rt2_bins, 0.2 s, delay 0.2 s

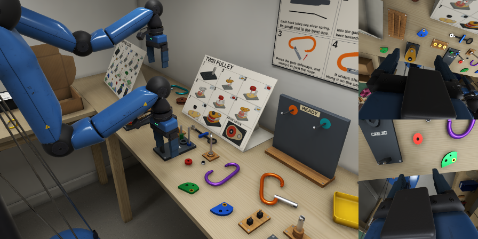R 435 -322 103, 5 -2 -100, 0 -100 2, 73. L 664 35 270, 0 0 -100, 0 -100 0, 94. Base. Camera -1 -965 652, 53 69 -49, 78 -63 -4

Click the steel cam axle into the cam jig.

0 163 120 135 131 140 123 184 128 128 128 128 128 128 0 128 128 128
